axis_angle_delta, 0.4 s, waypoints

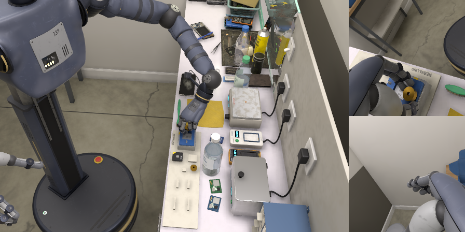R 460 -372 500, 76 36 -54, 45 -89 3, 96, tips 15 -12 123, 21 106 124, 4 106 125, -13 107 122, -28 104 102. L 443 274 55, 0 1 -100, 16 99 0, 26, tips 15 -27 125, 24 -67 125, 6 -67 125, -10 -41 60, -22 -40 56. Base. Camera 896 -499 1097, -38 56 -74, 83 56 1

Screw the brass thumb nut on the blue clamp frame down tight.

right position: 0.0 0.0 0.0
left position: -0.1 0.0 0.0; rotation: 0.00 -0.01 1.00 40.2; gripper: 2.7; thumb: 0.0 0.1 0.0; index: 0.0 0.0 0.0; middle: 0.0 -0.1 0.0; ring: 0.0 0.0 0.4; little: 0.1 0.1 0.3
base: 0.0 0.0 0.0
